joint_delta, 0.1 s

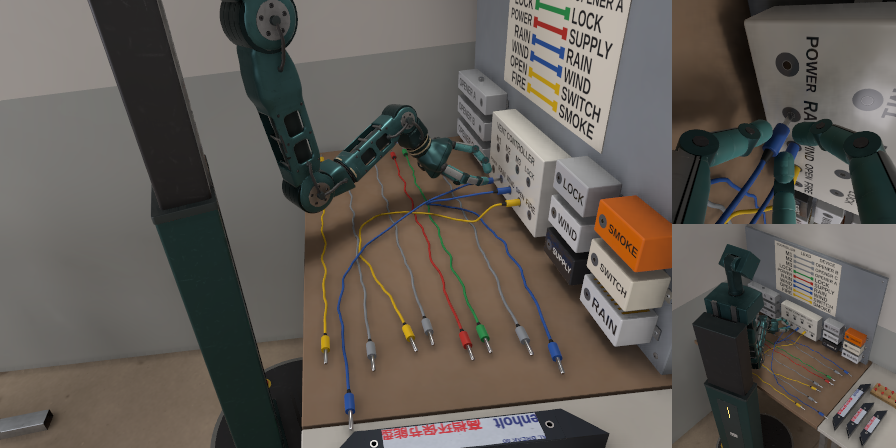R joints -16 1 113 -11 -82 67, 535 3 76, 75 -52 -41, 3 -58 81, 22, tips 0 -21 153, 15 9 151, -17 10 152. Torso joints 677. Base. Camera -55 -872 605, 21 83 -52, 94 -31 -11

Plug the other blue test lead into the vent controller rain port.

R500497499498506495502t500500500i502501500m500500500 B500500500
